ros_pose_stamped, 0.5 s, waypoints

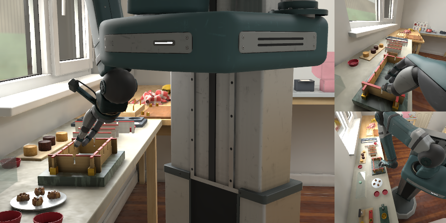R 8 -398 112, 36 -49 -80, -76 -65 6, 12, tips 14 34 125, 20 60 126, 4 61 126. Base. Camera 553 573 356, -64 -75 -16, -76 65 -1
pose: {position: {x: 0.0081, y: -0.3975, z: 0.1119}, orientation: {x: 0.865, y: -0.389, z: 0.276, w: 0.157}}
gripper: {position: 0.0116}
thumb: {thumb_x: 0.0145, thumb_y: 0.0337, thumb_z: 0.1248}
index: {index_x: 0.0204, index_y: 0.0600, index_z: 0.1255}
middle: {middle_x: 0.0036, middle_y: 0.0607, middle_z: 0.1257}
base: {forward: 0.0000, left: 0.0000, turn_left: 0.000}

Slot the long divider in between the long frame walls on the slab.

pose: {position: {x: 0.0085, y: -0.3979, z: 0.1253}, orientation: {x: 0.865, y: -0.389, z: 0.275, w: 0.158}}
gripper: {position: 0.0122}
thumb: {thumb_x: 0.0147, thumb_y: 0.0340, thumb_z: 0.1248}
middle: {middle_x: 0.0036, middle_y: 0.0607, middle_z: 0.1258}
